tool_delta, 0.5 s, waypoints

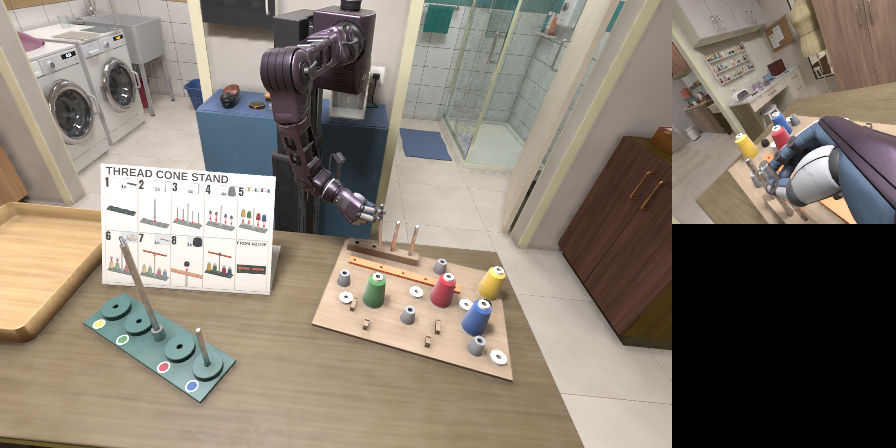R 148 515 726, 89 41 19, 21 0 -98, 4, tips 12 30 105, 21 47 106, 5 47 105, -8 35 49, -18 35 45. Base. Camera 1516, 5 61 79, 100 -7 0

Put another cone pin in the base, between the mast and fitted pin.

R549525457475499513496t502507498i498495498m500498499r500500500l500499501
